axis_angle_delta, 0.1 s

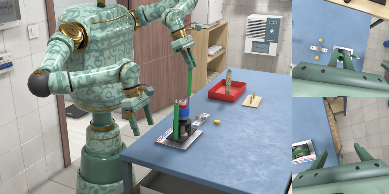R 454 -334 183, 30 1 -96, 0 -100 -1, 85. L 482 17 324, 46 -1 -89, 0 -100 1, 17. Base. Camera 1056 -1315 753, -48 80 -37, 86 51 -2

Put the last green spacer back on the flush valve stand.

right position: 0.0 0.0 0.0
left position: -0.4 0.1 -1.9; rotation: 0.10 -1.00 -0.01 1.5; gripper: 0.0
base: 0.0 0.0 0.0
